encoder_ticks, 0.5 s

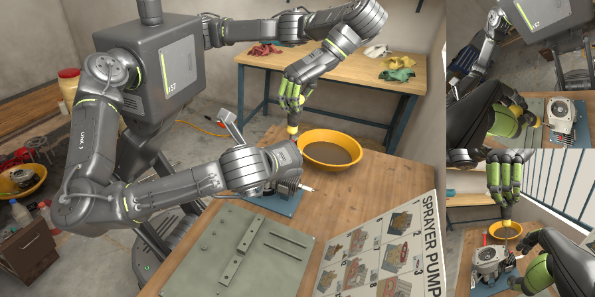R joints 51 51 -39 97 113 -71 -10, 451 -147 1056, -34 50 -80, 62 75 21, 48, tips 15 16 124, 24 78 125, 7 78 125, -10 41 66, -21 39 60. L joints 97 6 -74 56 126 -107 -83, 455 -23 1148, -2 -2 -100, 82 57 -2, 10, tips 25 -37 123, 23 -61 126, 0 -64 126, -12 -46 119, -28 -55 109. Torso joints 452. Base. Camera 605 -639 1476, -40 70 -60, 87 48 -2
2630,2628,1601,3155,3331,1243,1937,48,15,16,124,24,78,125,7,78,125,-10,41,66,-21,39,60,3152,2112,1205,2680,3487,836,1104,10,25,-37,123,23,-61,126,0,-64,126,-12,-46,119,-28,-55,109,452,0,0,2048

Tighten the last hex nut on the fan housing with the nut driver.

2631,2466,1592,2943,3496,1194,2100,48,15,16,124,24,79,125,7,78,125,-10,41,65,-21,39,60,3151,2130,1208,2711,3483,861,1135,0,16,-70,105,19,-33,113,5,-41,115,-13,-54,123,-28,-55,109,452,0,0,2048
